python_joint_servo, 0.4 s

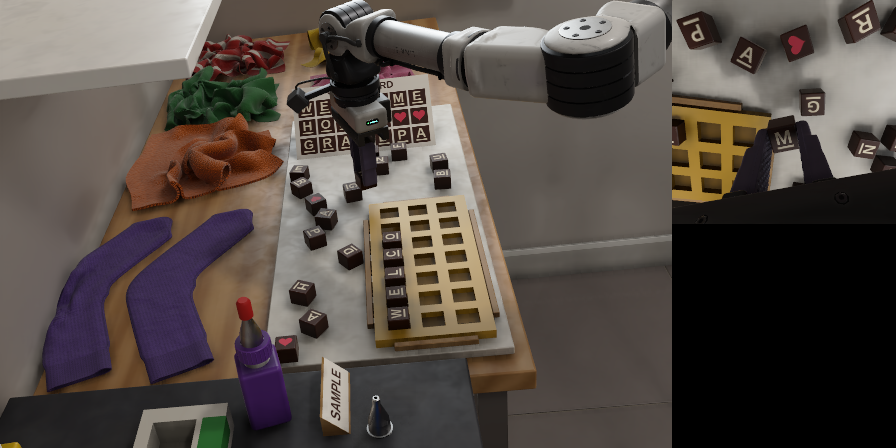R joints -60 85 93 99 96 88 109, 753 97 72, 1 0 -100, 54 -84 0, 25. Torso joints 687. Camera 485 1137 671, 25 -81 -54, -97 -22 -12
arm.servo_j([-1.052, 1.479, 1.624, 1.720, 1.673, 1.527, 1.897])
arm.gripper.move(0.025)
torso.move(0.687)

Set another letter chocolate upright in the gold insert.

arm.servo_j([-1.257, 1.476, 1.670, 1.805, 1.690, 1.494, 2.344])
arm.gripper.move(0.023)
torso.move(0.686)
